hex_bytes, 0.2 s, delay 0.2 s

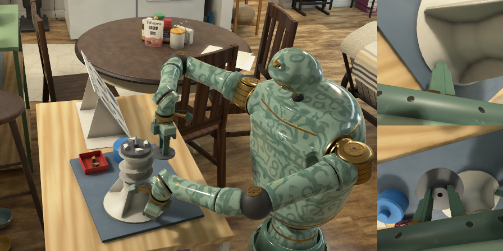R -37 968 1466, -1 100 1, 39 1 -92, 27. L -70 1089 1258, -23 90 38, 31 -30 90, 0. Base. Camera 1126, 3 51 86, 100 -5 0

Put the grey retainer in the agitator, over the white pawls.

73587F594800800800D6B800800800800800800FFF800800800
